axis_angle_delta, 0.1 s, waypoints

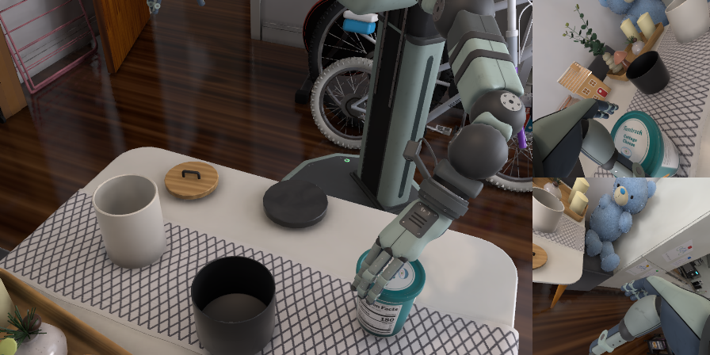R 541 73 268, 0 0 -100, 100 0 0, 81, tips 13 -10 103, 18 89 104, 3 90 105, -11 90 102. L 426 744 121, 8 -7 -99, -94 -34 -6, 81, tips 13 24 95, 17 -98 100, 3 -99 99, -10 -100 97. Camera 754 1129 683, -28 -72 -64, -93 36 0

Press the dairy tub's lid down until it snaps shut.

right position: 0.0 0.0 0.0; rotation: 0.66 -0.72 -0.22 0.1
left position: 0.3 0.1 1.0; rotation: -0.32 -0.94 0.10 0.2; thumb: 0.0 -0.1 0.1; index: 0.0 -0.3 -0.3; middle: 0.0 -0.1 0.0; ring: 0.0 0.0 0.0
